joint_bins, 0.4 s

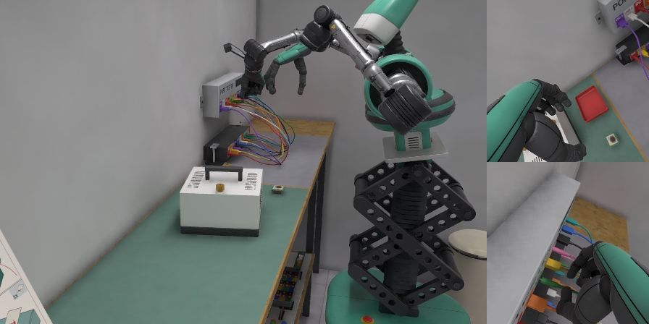R joints 128 1 -114 69 -85 106 -22, 582 -30 203, 30 2 -96, -8 -100 -5, 5, tips 17 33 106, 18 63 109, 7 43 74, -10 40 66, -21 39 60. L joints -29 84 84 131 94 -96 36, 373 332 307, 0 0 -100, -100 0 0, 61, tips 15 -9 125, 21 -85 126, 4 -85 125, -12 -86 122, -27 -87 110. Torso joints 192. Base. Camera 184 1730 538, 21 -93 -30, -98 -22 1

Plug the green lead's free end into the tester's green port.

135 131 128 139 123 126 137 11 128 128 128 128 127 128 128 128 128 128 128 128 128 128 128 128 128 128 128 128 128 128 161 128 128 128 128 128 128 128 128 128 128 128 128 128 128 128 128 128 128 128
